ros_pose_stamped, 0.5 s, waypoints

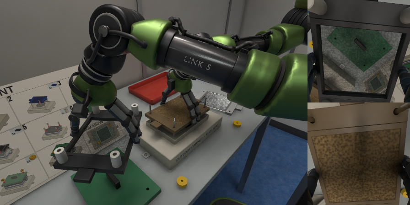R 396 -14 101, 1 0 -100, -94 34 0, 126, tips 0 -77 144, 12 76 145, -12 76 145. L 478 264 191, 0 0 -100, 94 33 0, 126, tips 0 76 144, 12 -77 145, -12 -77 145. Base. Camera 223 491 467, 40 -75 -53, -89 -45 -4
right_pose: {position: {x: 0.3962, y: -0.0144, z: 0.1015}, orientation: {x: -0.573, y: 0.819, z: 0.000, w: 0.003}}
right_gripper: {position: 0.1261}
right_thumb: {thumb_x: 0.0000, thumb_y: -0.0772, thumb_z: 0.1437}
right_index: {index_x: 0.0115, index_y: 0.0759, index_z: 0.1446}
right_middle: {middle_x: -0.0115, middle_y: 0.0759, middle_z: 0.1447}
left_pose: {position: {x: 0.4780, y: 0.2639, z: 0.1910}, orientation: {x: -0.577, y: -0.817, z: 0.000, w: 0.001}}
left_gripper: {position: 0.1261}
left_thumb: {thumb_x: 0.0000, thumb_y: 0.0763, thumb_z: 0.1442}
left_index: {index_x: 0.0115, index_y: -0.0771, index_z: 0.1448}
left_middle: {middle_x: -0.0115, middle_y: -0.0771, middle_z: 0.1447}
base: {forward: 0.0000, left: 0.0000, turn_left: 0.000}

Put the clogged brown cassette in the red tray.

right_pose: {position: {x: 0.4016, y: -0.0219, z: 0.1868}, orientation: {x: -0.575, y: 0.818, z: 0.000, w: 0.002}}
right_gripper: {position: 0.1216}
right_thumb: {thumb_x: 0.0000, thumb_y: -0.0463, thumb_z: 0.1517}
right_index: {index_x: 0.0115, index_y: 0.0486, index_z: 0.1513}
right_middle: {middle_x: -0.0115, middle_y: 0.0475, middle_z: 0.1515}
left_pose: {position: {x: 0.4783, y: 0.2639, z: 0.1914}, orientation: {x: -0.577, y: -0.817, z: 0.000, w: 0.001}}
left_gripper: {position: 0.1224}
left_thumb: {thumb_x: 0.0000, thumb_y: 0.0447, thumb_z: 0.1520}
left_index: {index_x: 0.0115, index_y: -0.0527, index_z: 0.1519}
left_middle: {middle_x: -0.0115, middle_y: -0.0519, middle_z: 0.1520}
base: {forward: 0.0000, left: 0.0002, turn_left: 0.000}
